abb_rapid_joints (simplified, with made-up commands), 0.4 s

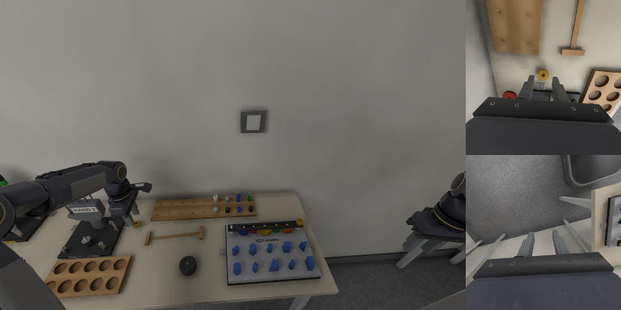R joints 1 2 -50 97 -12 67 -35, 268 -526 153, 0 0 -100, 21 98 0, 37. L joints 20 34 16 86 -33 62 97, 511 317 52, -1 0 -100, -100 3 1, 36. Torso joints 410. Base. Camera 59 -8 658, 79 -7 -60, -9 -100 0
T_ROB_R: MoveAbsJ [0.8,1.7,-49.6,96.8,-12.3,67.2,-34.6], v10, fine, tool0;
T_ROB_R: g_MoveTo 37.0;
T_ROB_L: MoveAbsJ [20.4,34.2,16.0,86.2,-32.9,62.5,97.3], v10, fine, tool0;
T_ROB_L: g_MoveTo 36.4;
Set_torso [410.1];
Set_base [0.0,0.0,0.0];

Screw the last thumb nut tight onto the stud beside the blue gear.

T_ROB_R: MoveAbsJ [0.7,1.7,-49.5,96.8,-12.4,67.1,-34.3], v10, fine, tool0;
T_ROB_L: MoveAbsJ [20.6,35.2,15.4,86.9,-33.4,60.6,97.5], v40, fine, tool0;
Set_base [-0.1,0.2,0.0];
